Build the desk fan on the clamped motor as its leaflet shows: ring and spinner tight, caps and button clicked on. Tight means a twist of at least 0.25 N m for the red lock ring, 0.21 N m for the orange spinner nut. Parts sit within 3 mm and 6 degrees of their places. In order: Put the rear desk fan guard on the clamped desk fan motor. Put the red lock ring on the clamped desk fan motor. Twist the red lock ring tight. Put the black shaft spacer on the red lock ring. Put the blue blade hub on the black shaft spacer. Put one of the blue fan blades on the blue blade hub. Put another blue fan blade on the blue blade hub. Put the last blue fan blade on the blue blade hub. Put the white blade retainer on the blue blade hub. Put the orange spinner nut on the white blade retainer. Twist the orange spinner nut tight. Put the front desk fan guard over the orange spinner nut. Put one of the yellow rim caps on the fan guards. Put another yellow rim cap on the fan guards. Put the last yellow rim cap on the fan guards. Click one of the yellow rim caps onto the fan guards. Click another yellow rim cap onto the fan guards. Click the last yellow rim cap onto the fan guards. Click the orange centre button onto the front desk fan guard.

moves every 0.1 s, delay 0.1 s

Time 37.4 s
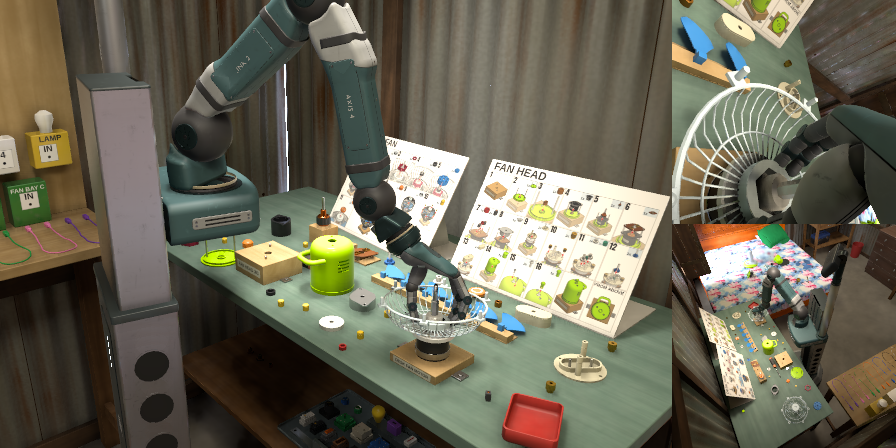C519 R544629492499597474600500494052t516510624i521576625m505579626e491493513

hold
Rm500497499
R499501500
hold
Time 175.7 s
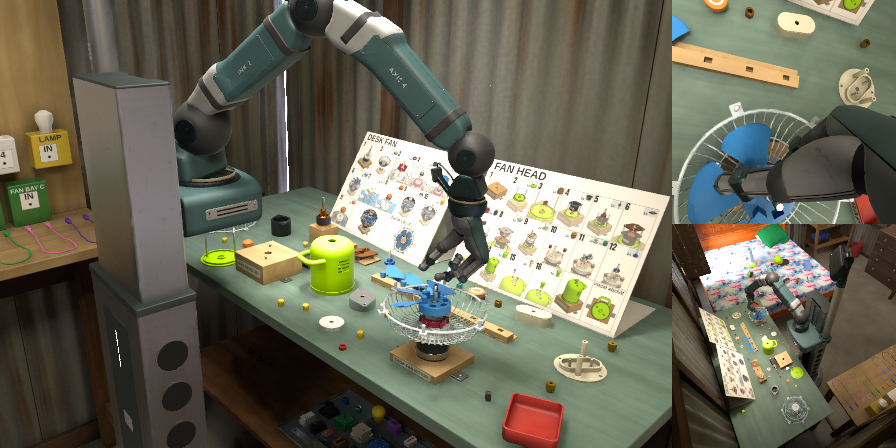C519 R546612495440580493579560509002t554523623i520541616m505540564e492498521

hold
hold
hold
Rt502496497i500501500
Rt500495498
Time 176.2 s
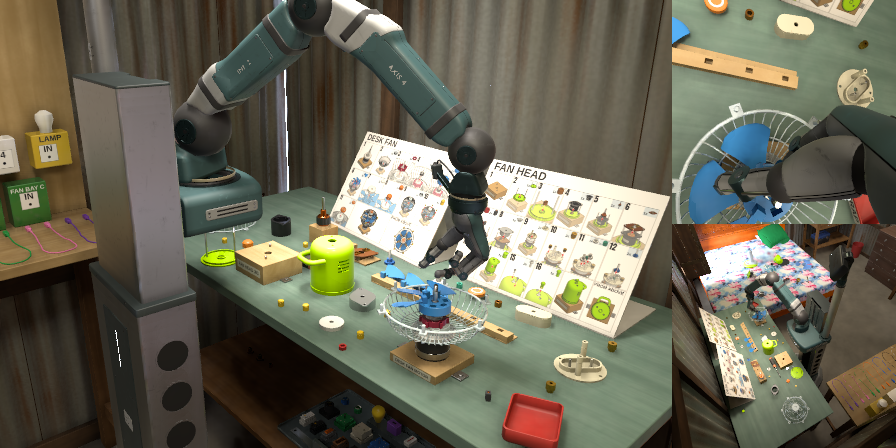C519 R546612495440580493579560509003t555523623i520541616m505540564e492498521

Rt497510499
Rt496515499
hold
hold
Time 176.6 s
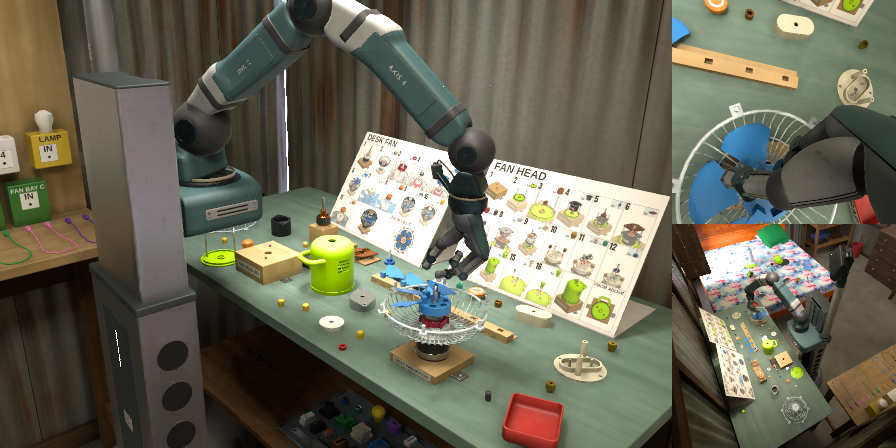C519 R546612495440580493579560509000t552533621i520541616m505540564e492498521

hold
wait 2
R501500505500499500500
R503500512500498500500
R507501525500497500500
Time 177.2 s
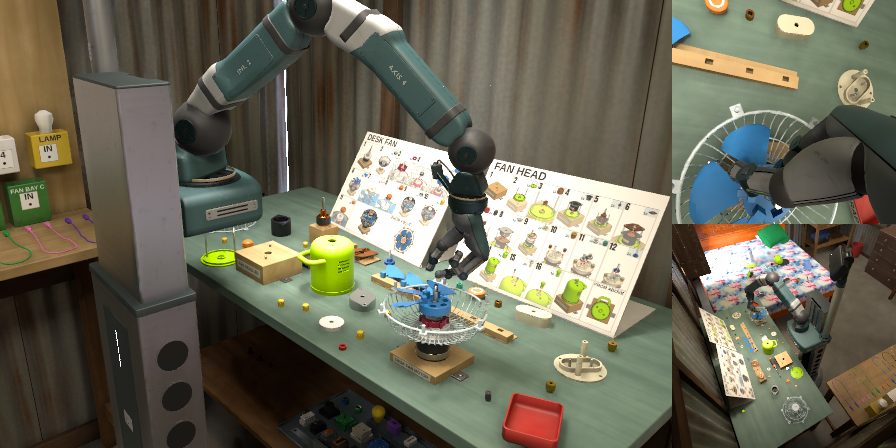C519 R546612496440580492579560510000t552536620i520541616m505540564e492497522

R510503539500495500500
R510507548500494500500
R509512552500494500500
R507517554500493500500
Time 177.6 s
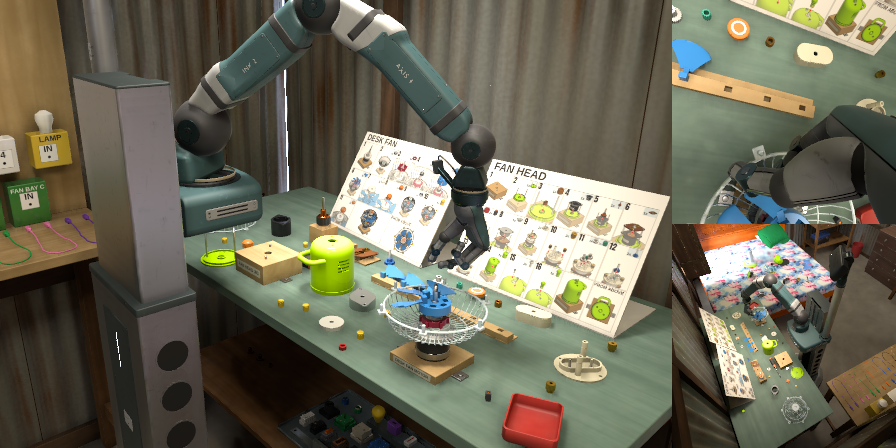C519 R551614513441580488578560516000t552536620i520541616m505540564e495498531

R505521552500494500500
R502526549500495500500
R499529545500495500500
R499530537500496499500
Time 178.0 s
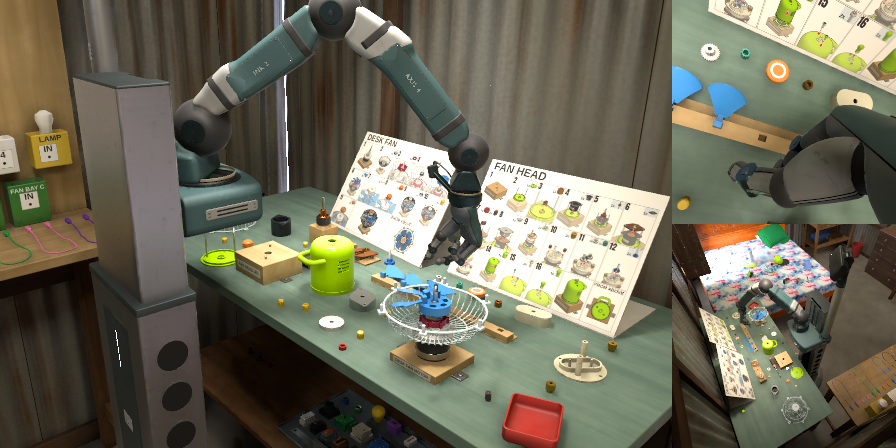C519 R552624536442580483576561523000t552536620i520542616m505540564e501502542

R498529528500498499500
R498524519500499500500
R499518511
R500511505
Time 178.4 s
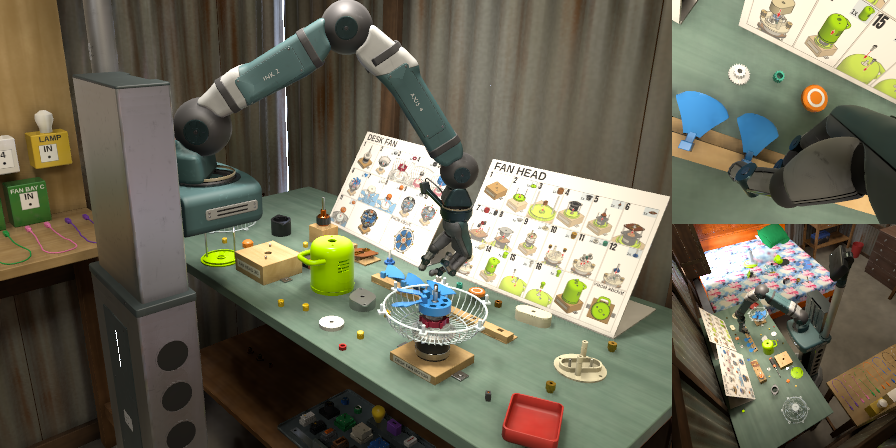C519 R552636547443580481575561526000t552536620i520542616m505540564e506509547

R499506502
R500502501
hold
hold
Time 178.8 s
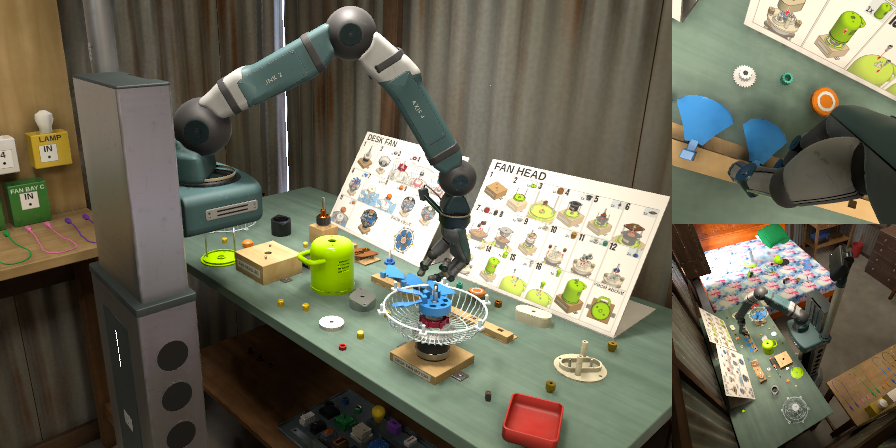C519 R552638548443580481576560526000t552536620i520542616m505540564e506510547

hold
R499504500
R499508500
R500514499
R500517499
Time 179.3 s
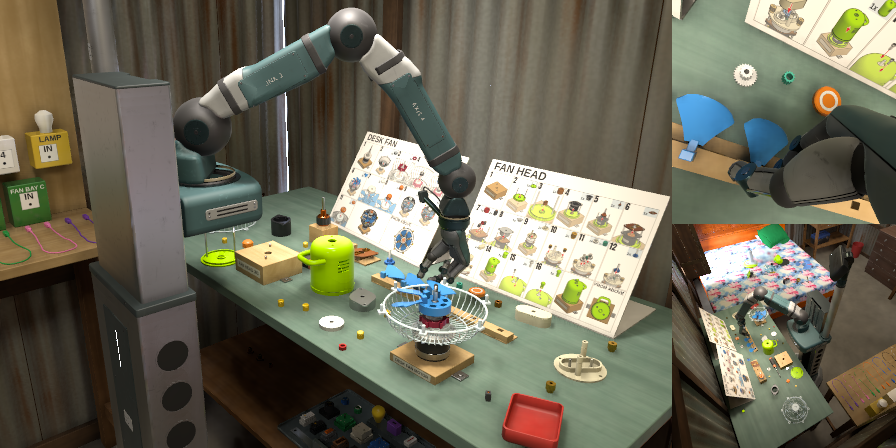C519 R552641548443580481575560526000t552536620i520542616m505540564e508512547

R500515499
R499511500
R499507500
R500505500
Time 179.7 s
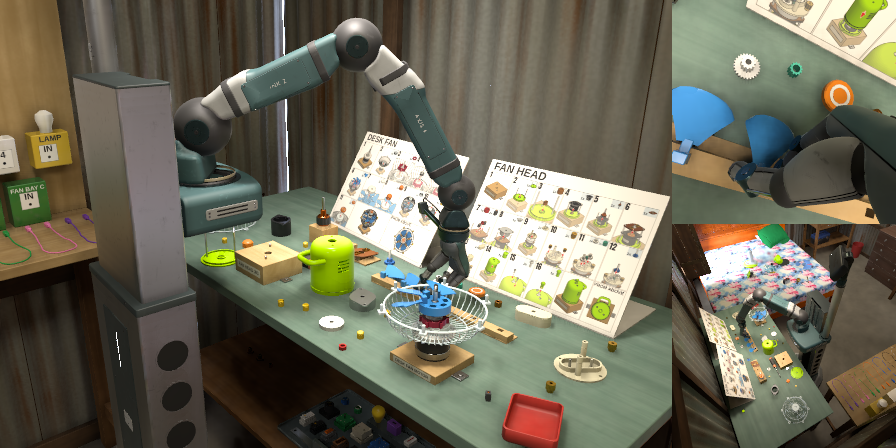C519 R551646547443580481575560526000t552536620i520542616m505540564e509516547

hold
hold
hold
R500500501t500498500
R499500502500499500500
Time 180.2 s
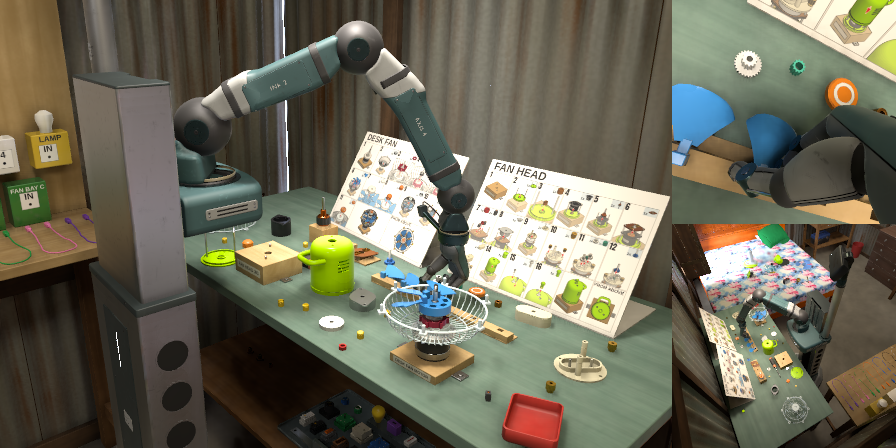C519 R552647547443580481576560526000t552536620i520542616m505540564e510516547

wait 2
Rt500501500
Ri500499500
Rt496499501
hold
Rt496500501
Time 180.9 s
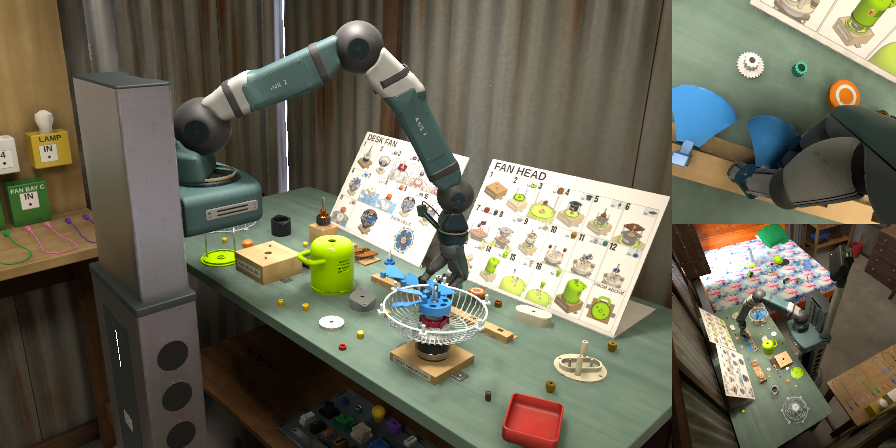C519 R551647548443580480575560526000t550534621i520541616m505540564e510516547

Rt496502501
Rt496502501i500500499
Rt496501501
Rt496500501
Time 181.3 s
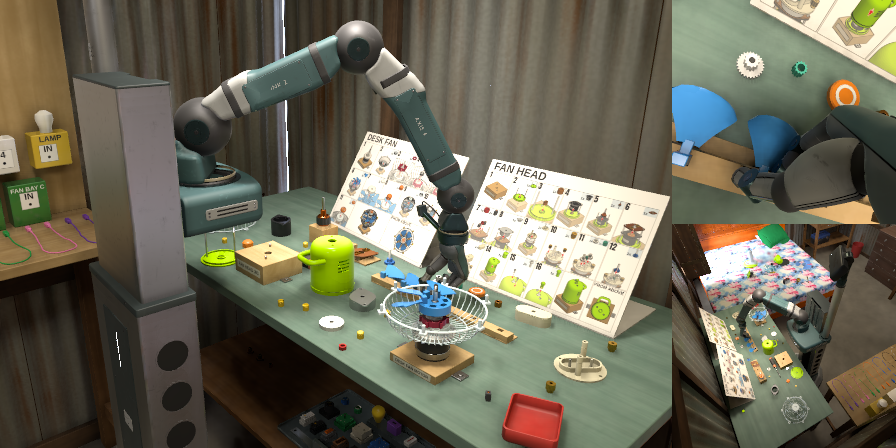C519 R551647548443580480575560526000t545535622i520541616m505540564e510516547

hold
Rt496501501
Rt496503500
hold
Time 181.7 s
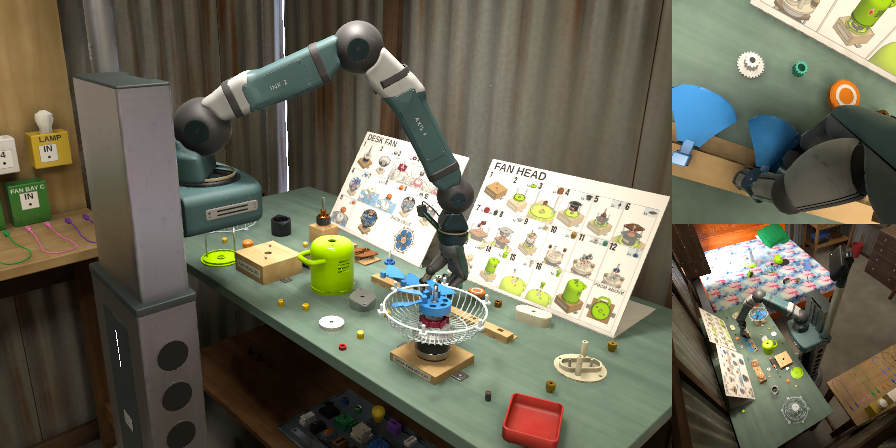C519 R551647548443580480575560526000t544535623i520542615m505540564e510516547

hold
Rt497502500
hold
hold
